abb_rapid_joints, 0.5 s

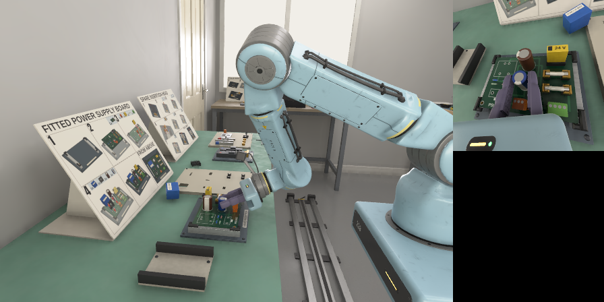R joints -5 61 -33 140 108 118 -22, 520 -83 44, 90 22 -37, 22 -97 -2, 24. Torso joints 585. Camera 433 580 383, 12 -95 -29, -99 -13 2
MoveAbsJ [-5.1,61.1,-32.6,139.7,108.0,118.3,-21.7], vmax, fine, tool0;
g_MoveTo 23.9;
Set_torso [584.9];

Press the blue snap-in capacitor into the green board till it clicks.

MoveAbsJ [-14.2,53.2,-43.6,139.2,110.3,92.7,1.7], vmax, fine, tool0;
Set_torso [583.7];
